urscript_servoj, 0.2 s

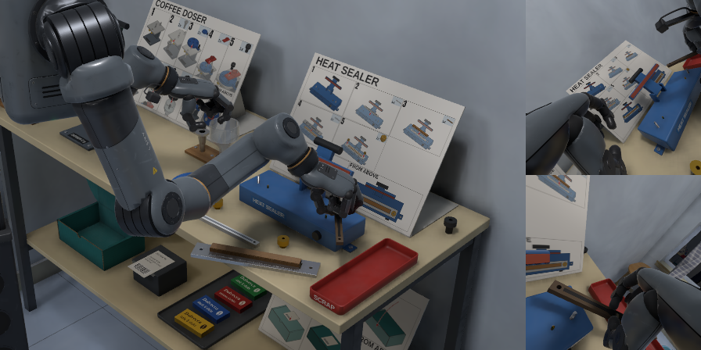R joints 10 14 -36 88 -25 -74 84, 569 -162 98, 13 1 -99, 77 -63 10, 2, tips 17 32 107, 25 56 109, 6 45 63, -14 43 56. L joints 2 71 -60 128 -31 -48 95, 429 180 170, 30 -5 -95, -94 12 -31, 13, tips 18 -26 107, 26 -67 109, 6 -44 75, -13 -40 67. Torso joints 796. Base. Camera -170 -1378 1001, 37 79 -50, 91 -41 2
servoj([0.1680, 0.2368, -0.6208, 1.5316, -0.4345, -1.2970, 1.4677]) # right
rq_move(249) # right
set_thumb([0.017, 0.032, 0.107]) # right
set_index([0.025, 0.056, 0.109]) # right
set_middle([0.006, 0.045, 0.063]) # right
set_ring([-0.014, 0.043, 0.056]) # right
servoj([0.0358, 1.2363, -1.0445, 2.2337, -0.5347, -0.8443, 1.6581]) # left
rq_move(220) # left
set_thumb([0.018, -0.026, 0.107]) # left
set_index([0.026, -0.067, 0.109]) # left
set_middle([0.006, -0.044, 0.075]) # left
set_ring([-0.013, -0.040, 0.067]) # left
set_torso([0.796])
set_base([0.000, 0.000, 0.0000])

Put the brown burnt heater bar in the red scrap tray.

servoj([0.1797, 0.2110, -0.5528, 1.4937, -0.4534, -1.3618, 1.5431]) # right
rq_move(255) # right
set_thumb([0.019, 0.039, 0.104]) # right
set_index([0.024, 0.050, 0.105]) # right
set_ring([-0.013, 0.043, 0.056]) # right
rq_move(221) # left
set_thumb([0.017, -0.025, 0.107]) # left
set_ring([-0.013, -0.040, 0.066]) # left
